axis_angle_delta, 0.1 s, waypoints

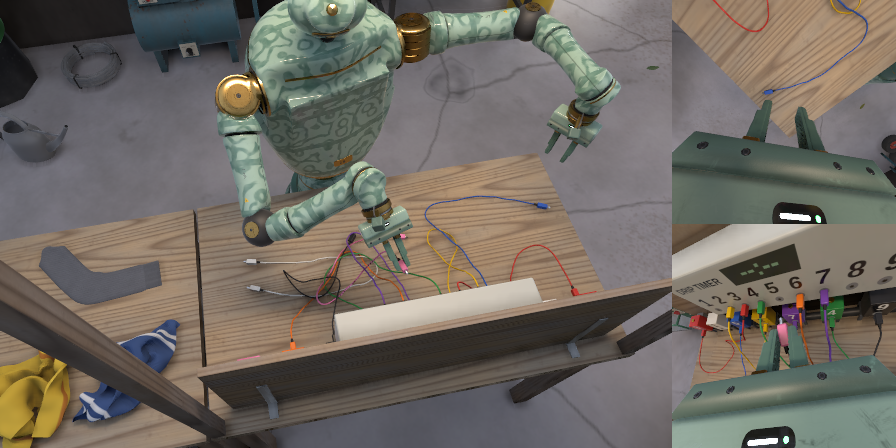R 558 -54 275, 75 9 -65, -5 -98 -19, 13. L 463 471 271, 6 -14 -99, -93 -37 -1, 34. Base. Camera 933 -394 1320, -45 21 -87, 44 90 -1

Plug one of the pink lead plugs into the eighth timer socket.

right position: 0.6 -7.4 -3.0; rotation: -0.48 0.71 -0.51 14.0; gripper: 0.0
left position: 0.0 -0.1 0.0
base: 0.0 0.0 0.0
